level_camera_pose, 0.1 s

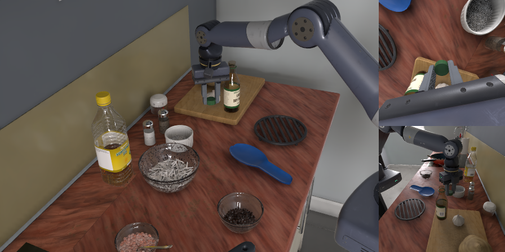R 41 649 1126, 0 100 0, -98 0 -18, 29. Camera 757, -3 55 83, 100 5 0
R510662531500600500402500482029

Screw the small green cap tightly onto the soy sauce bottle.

R511652533500600500421500439000
